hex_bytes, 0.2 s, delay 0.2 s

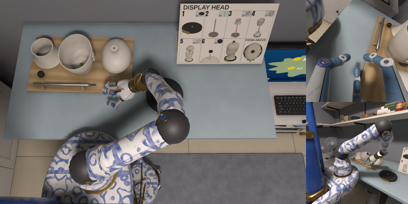R -188 1121 420, -72 69 -5, 2 9 100, 37, tips 0 -27 147, 23 13 147, -23 13 147. Base. Camera 1213, 0 94 33, 100 0 0

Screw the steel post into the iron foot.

96B99C8DF72A89563ABBF800800800800800800800800800800800800
